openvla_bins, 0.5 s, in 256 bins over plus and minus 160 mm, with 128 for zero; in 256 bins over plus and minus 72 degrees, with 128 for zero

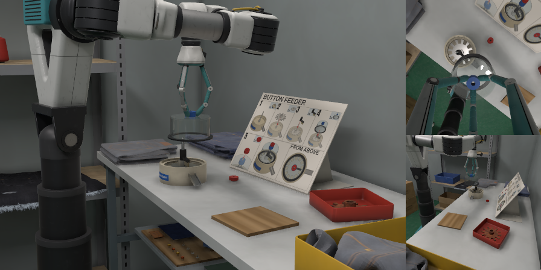R -37 -70 1709, -1 99 16, 57 14 -81, 26, tips 0 -19 198, 16 9 199, -18 10 199. Base. Camera 467, 0 -98 -17

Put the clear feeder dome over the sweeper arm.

112 151 188 129 100 124 16 128 128 128 128 128 128 128 128 128 128 128 128
